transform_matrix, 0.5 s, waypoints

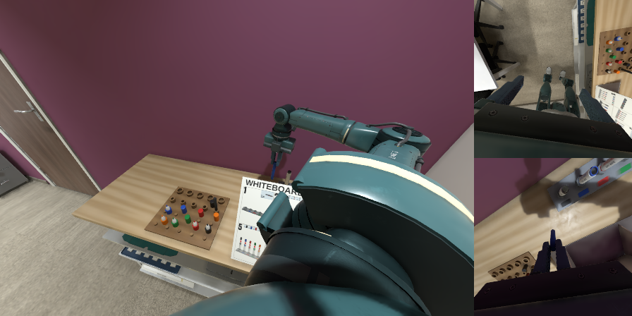R 282 -589 216, 1 1 -100, -99 -11 -1, 12. L 393 140 443, 0 0 -100, 0 -100 0, 110. Base. Head -52 36. Camera 83 -69 625, 50 -64 -59, -79 -62 0
right matrix: 0.106 -0.994 0.010 0.282 -0.994 -0.106 0.008 -0.589 -0.007 -0.011 -1.000 0.216; gripper: 0.012
left matrix: 1.000 0.002 0.001 0.393 0.002 -1.000 -0.001 0.140 0.001 0.001 -1.000 0.443; gripper: 0.110
base: 0.000 0.000 0.000
head: -0.907 0.629

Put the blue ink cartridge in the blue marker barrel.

right matrix: 0.104 -0.995 0.005 0.177 -0.995 -0.104 0.004 -0.711 -0.004 -0.006 -1.000 0.230; gripper: 0.009
